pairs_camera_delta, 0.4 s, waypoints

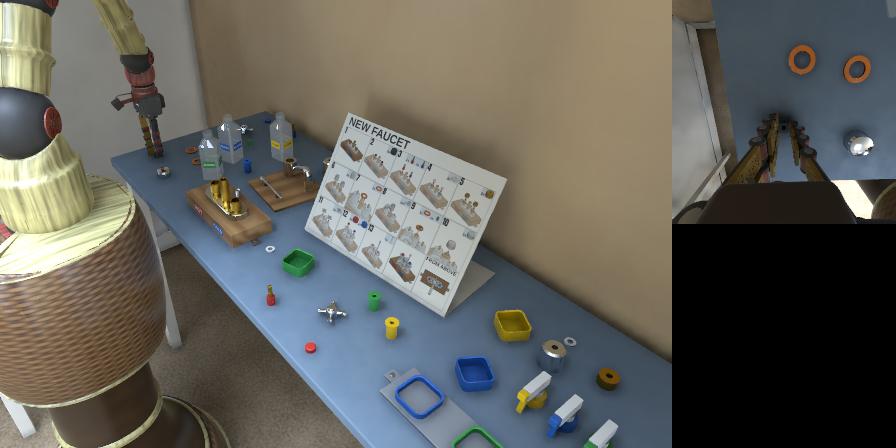R -534 -222 1641, 0 81 58, 62 46 -64, 16. Base. Camera 809, 0 -81 -59

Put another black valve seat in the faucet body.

position x=+13 y=-31 z=-42 rotation rx=+0.2 ry=+0.0 rz=+0.0 grip=-6 | base forward=+0 left=+0 turn_left=+0.0
